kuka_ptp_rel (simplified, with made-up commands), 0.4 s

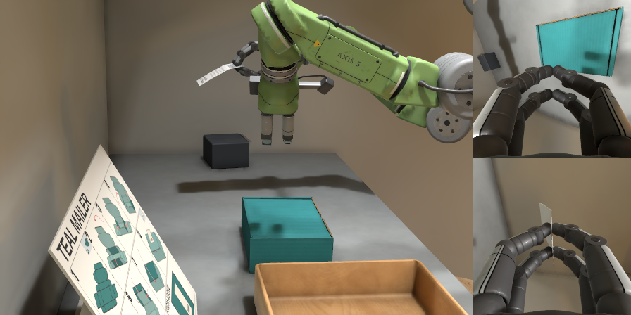R joints 34 -21 53 94 62 -68 -15, 601 -371 325, 98 4 -19, 19 1 98, 0, tips 19 -6 146, 18 6 146, -18 6 146, -18 -5 146. L joints -4 18 67 29 99 -150 -19, 571 24 248, -10 -55 -83, 16 81 -56, 0, tips 18 7 146, 18 -6 146, -18 -6 146, -18 7 146. Torso joints 716. Base. Camera 767 1185 517, -10 -96 -26, -99 10 2

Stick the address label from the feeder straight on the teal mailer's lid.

R: PTP_REL {A1 -19.15, A2 -4.91, A3 2.56, A4 3.81, A5 -28.89, A6 9.64, A7 17.07}
R: GRIP(0.4)
R: SET_middle({middle_x 0.0, middle_y -1.2, middle_z -1.4})
L: PTP_REL {A1 -0.01, A2 -0.06, A3 0.08, A4 0.01, A5 0.02, A6 -0.02, A7 0.04}
